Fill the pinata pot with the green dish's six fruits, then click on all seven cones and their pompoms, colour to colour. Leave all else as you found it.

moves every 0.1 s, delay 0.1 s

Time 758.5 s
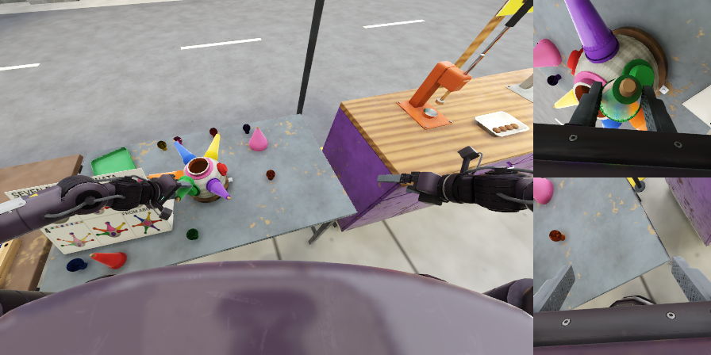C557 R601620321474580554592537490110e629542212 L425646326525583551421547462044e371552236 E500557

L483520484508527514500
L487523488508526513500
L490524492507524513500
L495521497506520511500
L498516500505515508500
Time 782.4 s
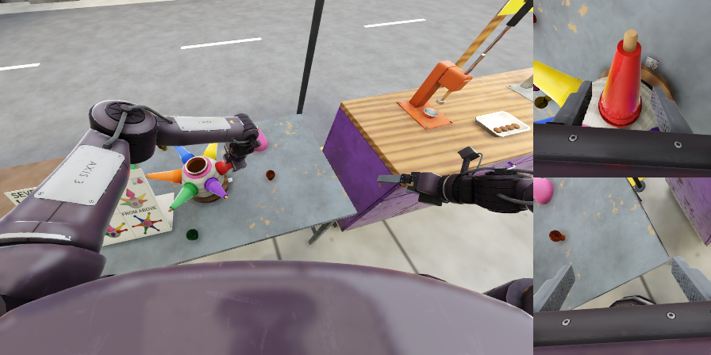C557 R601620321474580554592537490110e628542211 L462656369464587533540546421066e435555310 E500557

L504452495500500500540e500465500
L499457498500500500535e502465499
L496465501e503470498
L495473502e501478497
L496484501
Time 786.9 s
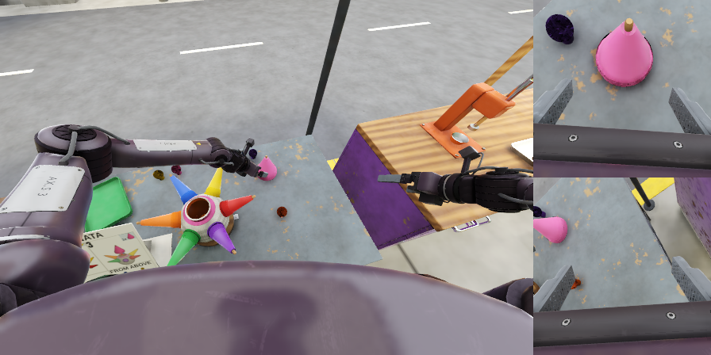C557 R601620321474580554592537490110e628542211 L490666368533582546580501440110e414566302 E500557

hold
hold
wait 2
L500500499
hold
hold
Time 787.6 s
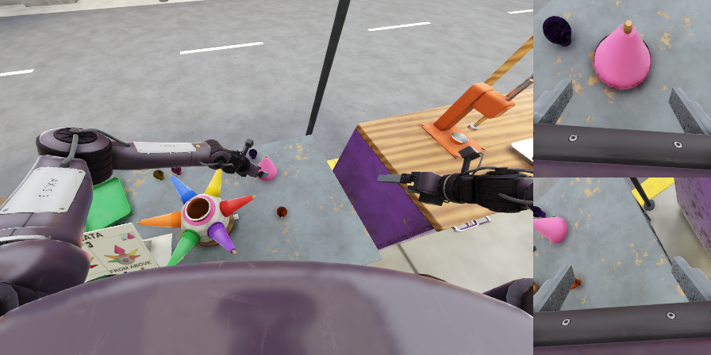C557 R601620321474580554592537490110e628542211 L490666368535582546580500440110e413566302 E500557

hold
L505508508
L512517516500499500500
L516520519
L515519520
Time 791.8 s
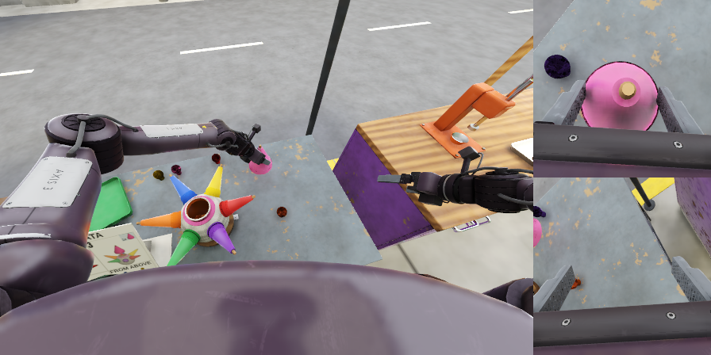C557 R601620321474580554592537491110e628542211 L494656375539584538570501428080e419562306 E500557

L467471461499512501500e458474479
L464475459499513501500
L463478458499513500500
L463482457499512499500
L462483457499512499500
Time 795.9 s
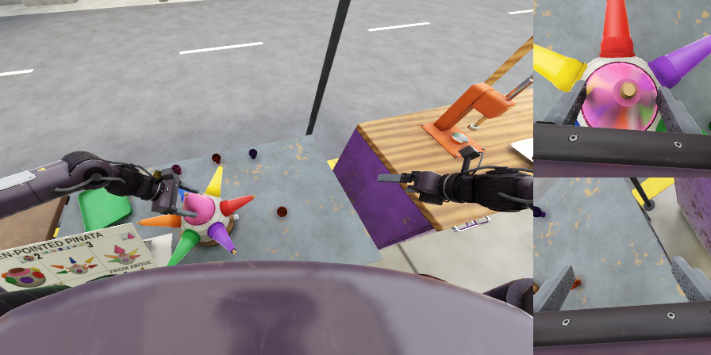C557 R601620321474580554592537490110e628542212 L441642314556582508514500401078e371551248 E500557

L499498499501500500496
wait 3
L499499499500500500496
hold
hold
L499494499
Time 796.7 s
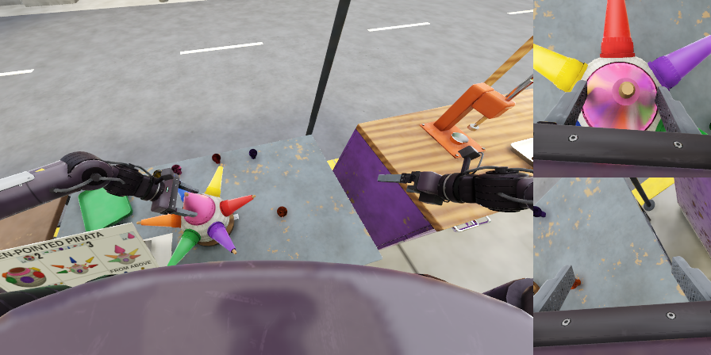C557 R601620321474580554592537490110e629542212 L441642314556582508514500401077e371551247 E500557

L499488499
L499486499500500500496
L499488498500500500496
L500492498
L500497499500500500496
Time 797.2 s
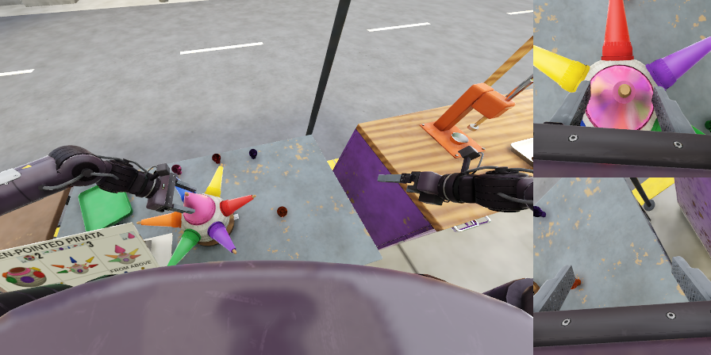C557 R601620321474580554592537490110e629542212 L441636314556582509515501401069e371551245 E500557

hold
L500499499500500500496
hold
L500499499500500500496
hold
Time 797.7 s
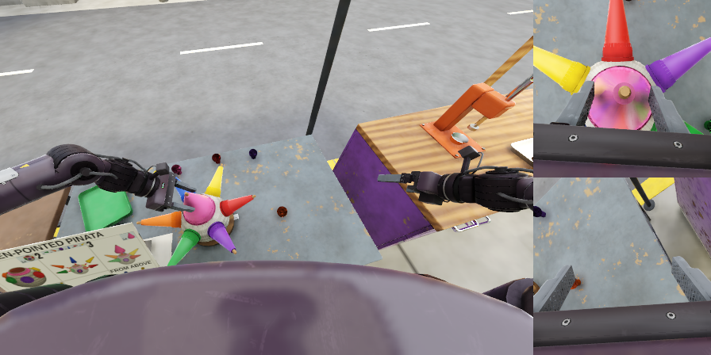C557 R601620321474580554592537490110e629542212 L441636314556582509515500401058e371551245 E500557

L500500499500500500496
L500500499500500500528
hold
hold
hold
hold
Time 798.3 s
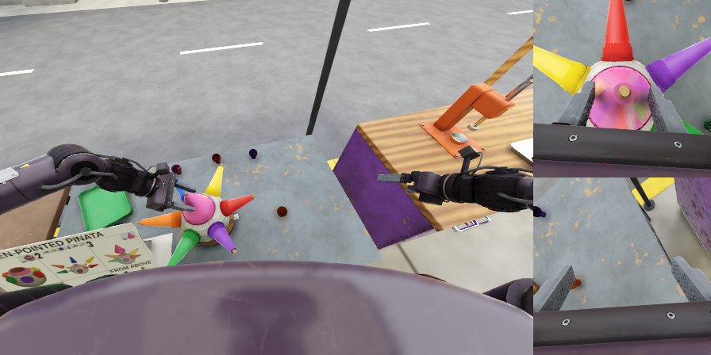C557 R601620321474580554592537490110e629542212 L441636314556582509515500401074e371551245 E500557

hold
hold
hold
L487480497
L481464495500498500496
L508475495500494501500
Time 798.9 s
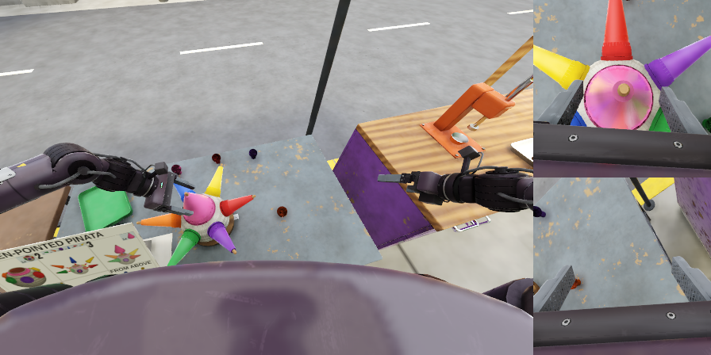C557 R601620321474580554592537490110e629542211 L439633313556582508515500401086e371551242 E500557

L542495497499489502500
L558508500499487502496
L560515501500486502500
L558518501500486501496e513493553
L556520500500486500500e520494564
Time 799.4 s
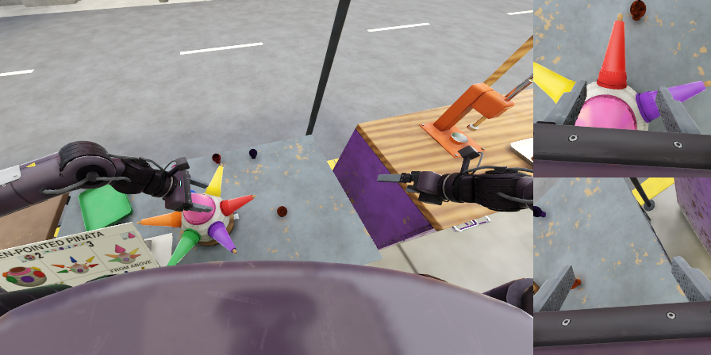C557 R601620321474580554592537490110e629542212 L462632313550585519536500407074e373549257 E500557

L555522500500486500496e529502568
L554525500501486500500
L553528501501486500500
L552530502501486499500
L549534503502486498500e554532544
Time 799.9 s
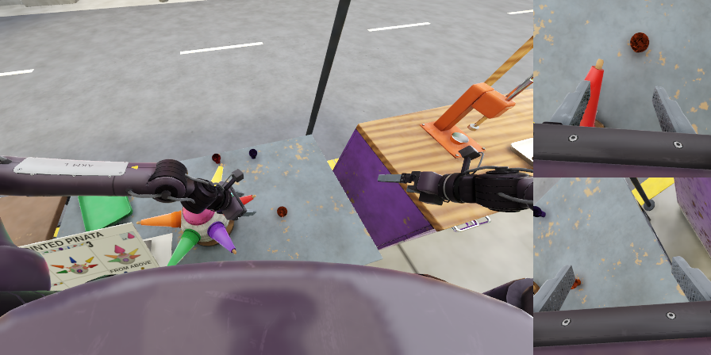C557 R601620321474580554592537490110e628542212 L492646314542585532559500419070e395557292 E500557

L545538503502486498500
L537542503502487498500
L529542504502488498500e541538509
L518538504501490498500e532529504
L509531504501492499500e522522500
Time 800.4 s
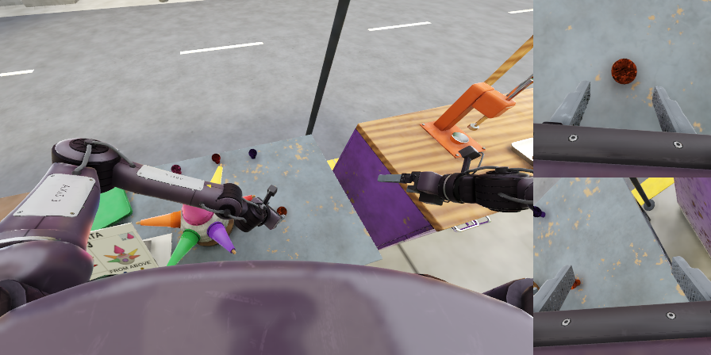C557 R601620321474580554592537490110e628542211 L513668316536583543577500436070e418576301 E500557

L502518502
L499506500
hold
hold
L503510504501500499500
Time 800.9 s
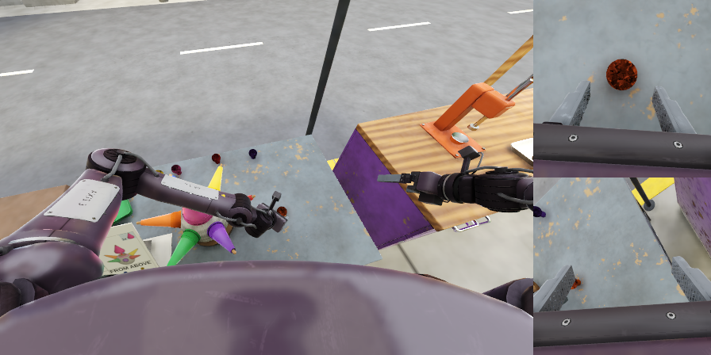C557 R601620321474580554592537490110e628542211 L514675317534582546580500440070e421579301 E500557

L507521510
L508522511
L507518510e515507501
L505515507
L504512506
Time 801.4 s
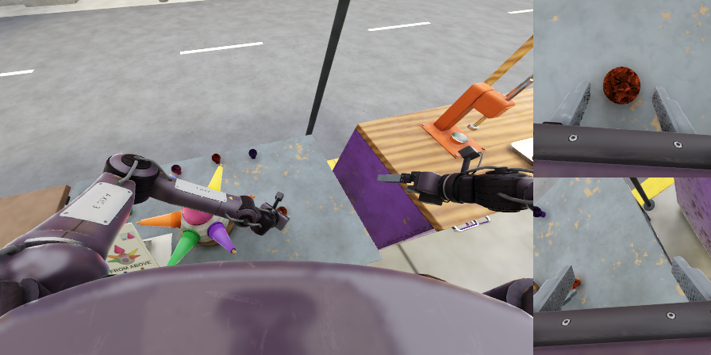C557 R601620321474580554592537490110e628542211 L518684323534582546580500440070e428584301 E500557

L503509504
L502506503500500500494
L501503501
hold
hold
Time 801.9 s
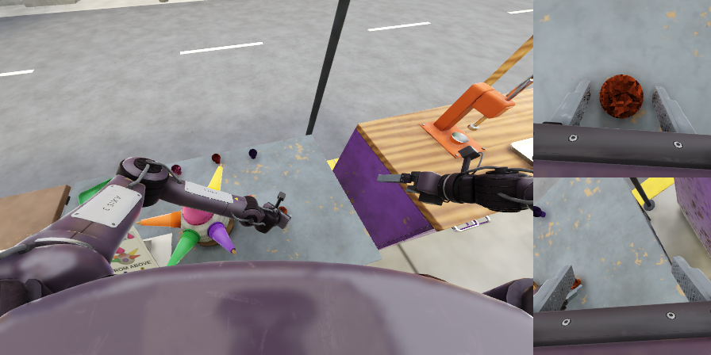C557 R601620321474580554592537490110e628542211 L519689325534582546580500440069e431586301 E500557

L499499499500500500494
hold
L499499500500499499494
hold
L499500499500500500494
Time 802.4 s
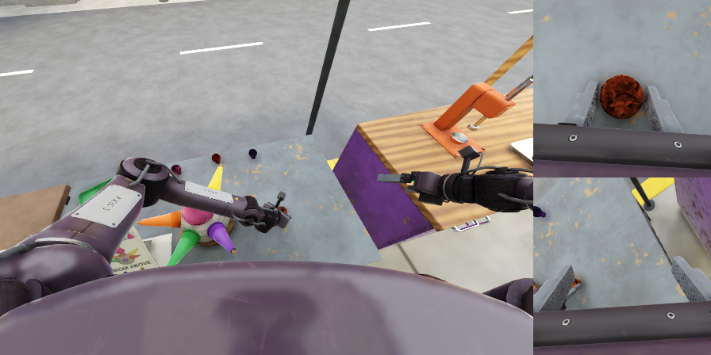C557 R601620321474580554592537490110e628542211 L519689325534582546581500441052e431586300 E500557

hold
L500499499500500500494
hold
L499499499500500500494
hold
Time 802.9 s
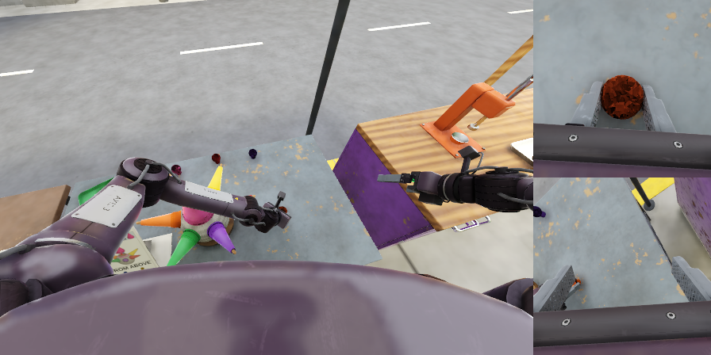C557 R601620321474580554592537490110e628542211 L520689325534582546581500441042e431586300 E500557

L499499499500500500494
hold
hold
L499481499e495490504
L499461499e487482506
L499451500e484481505
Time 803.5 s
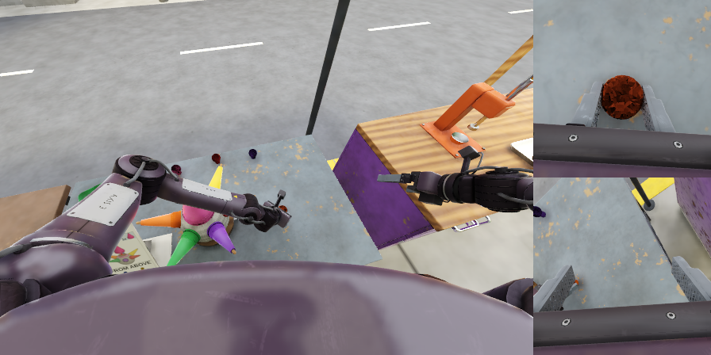C557 R600620321474580554592537490110e628542211 L519680325534582546581500441041e428582302 E500557

L499450499e485483504
L499448500e487484503
L499449500e490485503
L499453500e494487503
L499458499e498489503
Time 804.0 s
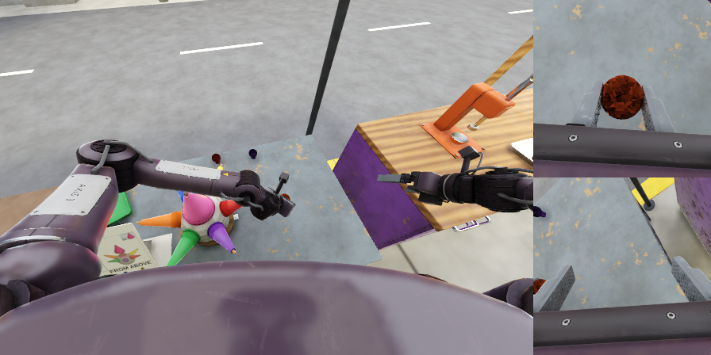C557 R601620321474580554592537490110e628542211 L519653325535582546580500441041e421573303 E500557

L499464499e500489504
L499473499
L499485500
L500495499
L500499499
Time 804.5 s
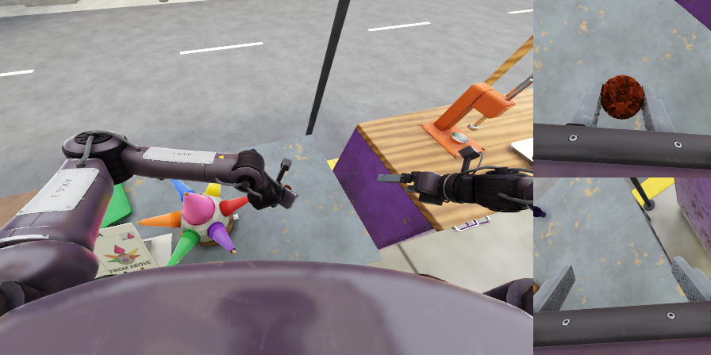C557 R601620321474580554592537490110e628542211 L519641325534582546580500441041e421570304 E500557

hold
hold
B497504497
B492511491
B487518484
B481525478
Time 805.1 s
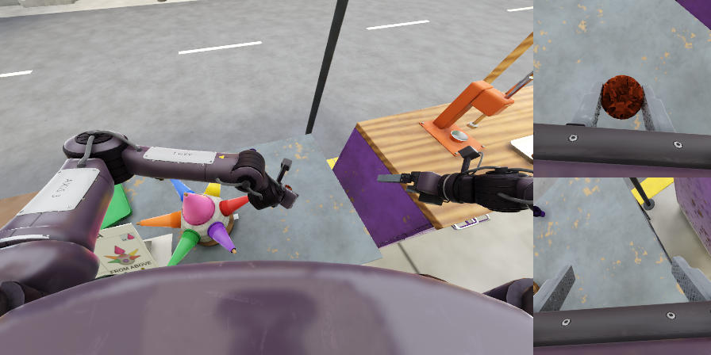C558 R600620320473580554592537490110e625542208 L519641324534582546581500441041e418570303 E500557

L496498497 B476533472
B472539467
B469544463
B467548459
B465552456
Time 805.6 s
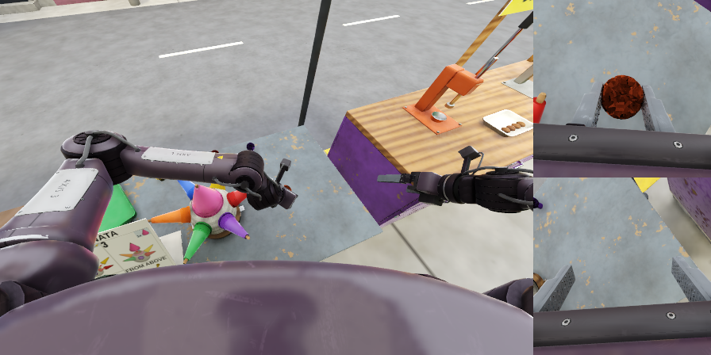C557 R600620321474580554592537490110e624542207 L519641325534582546581500441041e418570304 E500557

B463554454
B462555453
B462556453
B462555454
B463553455
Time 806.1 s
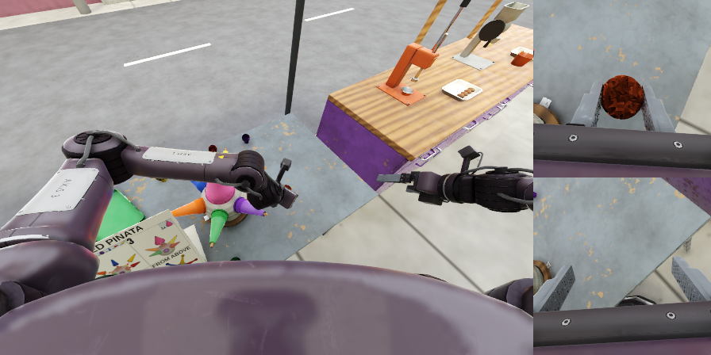C557 R600620321474580554592537490110e625542207 L519641325534582546581500441041e419570304 E500557

B465550457
B468546461
B471541465
B475535470
B480528475
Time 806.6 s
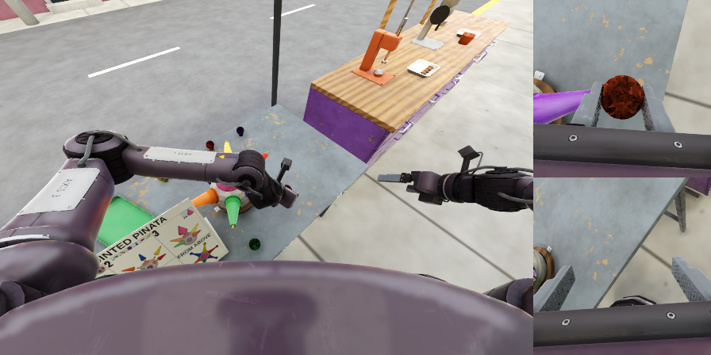C557 R601620322474580554592537490110e627542210 L520641326534582546581500441041e421570305 E500557

B485521481
B490514488
B495507495
hold
hold
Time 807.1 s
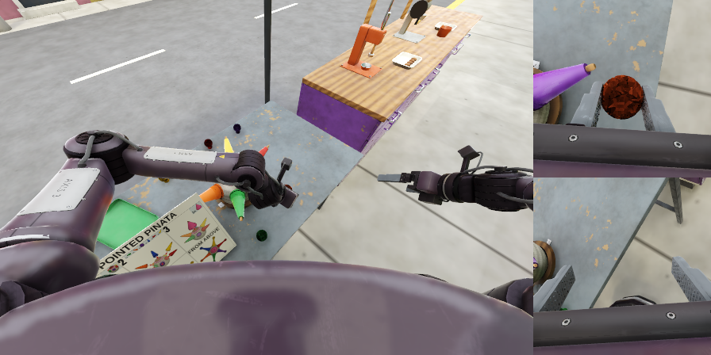C557 R601620322474580554592537490110e629542213 L520641326534582546581500441041e422570305 E500557

hold
hold
hold
hold
hold
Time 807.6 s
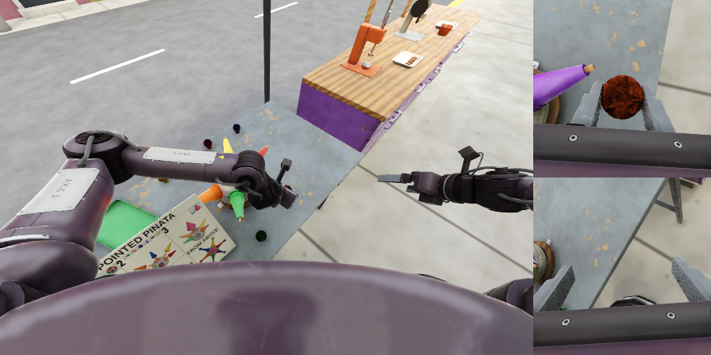C557 R600620321474580554592537490110e628542211 L519641325534582546581500441041e421570305 E500557

hold
hold
L488481496502509501500
L474463493505519503500
L462460491507523503500
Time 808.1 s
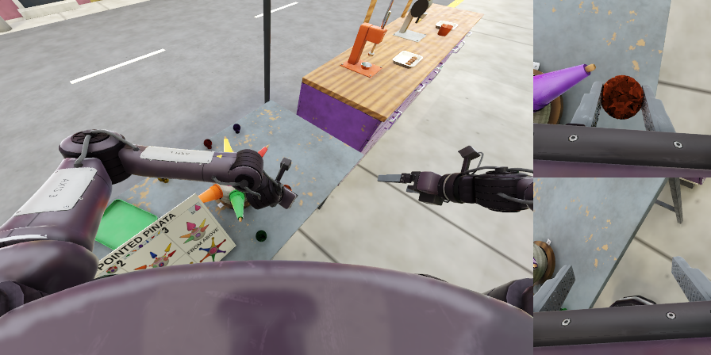C557 R600620321474580554592537490110e627542211 L516636324537581545574502433041e411564302 E500557

L455465489508524503500
L451469489508525503500e437476452
L450471489509525503500e441479440
L449473489510525502500e447486428
L448476488511524501500e456488420
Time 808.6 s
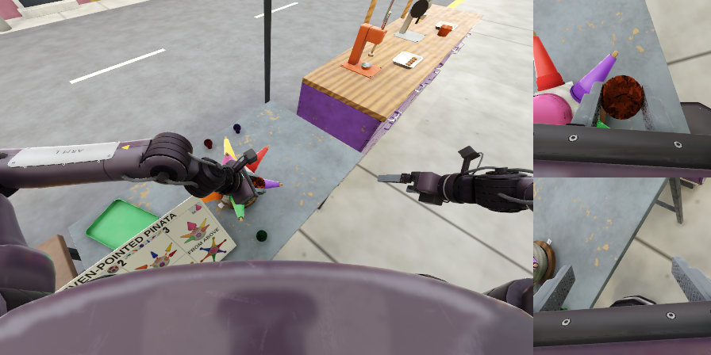C557 R601620321474580554592537491110e629542211 L491618319552577537537519409041e380553273 E500557

L446478488512523501500
L445479489513523501500
L444482489513523500500
L443486490513522499500
L442491490514522499500
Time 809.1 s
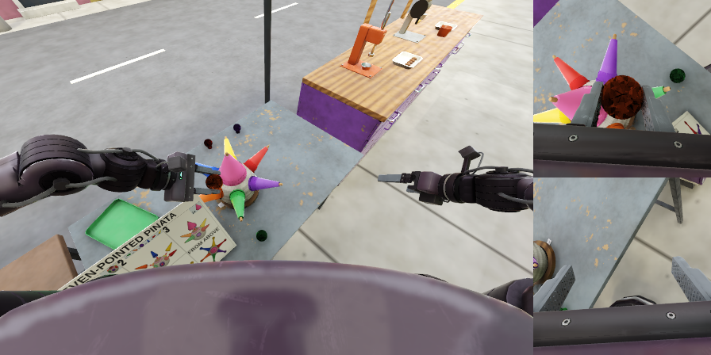C557 R601620321474580554592537491110e629542212 L462607313565570529495542409041e371550230 E500557

L442497490515522499500
L443507490516521498500
L445518491516520498500e501497490
L454531493517519498500e500499505
L465543496518519497500
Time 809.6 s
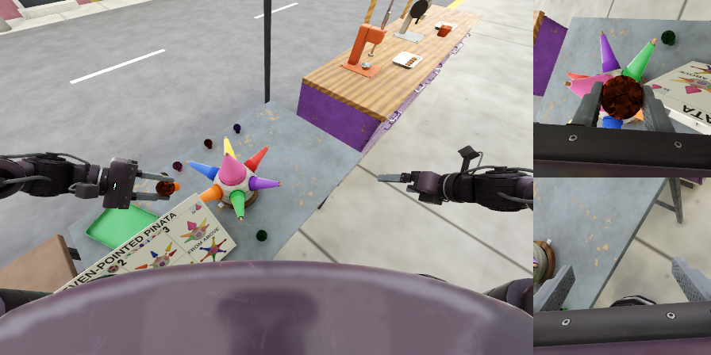C557 R601620322474580554592537490110e629542212 L431610308577560520465567434041e373549219 E500557

L477552498518518497500
L487556499519517497500
L494554500519515497500
L498550500518514497500
L501542500515511497500
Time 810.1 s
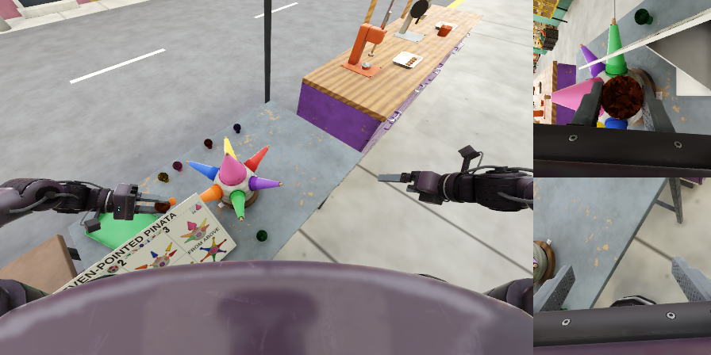C557 R601620321474580554592537490110e629542212 L422639308586549512455586475041e371553239 E500557

L502532500511508498500
L502517499507504499500
L501504499
hold
hold
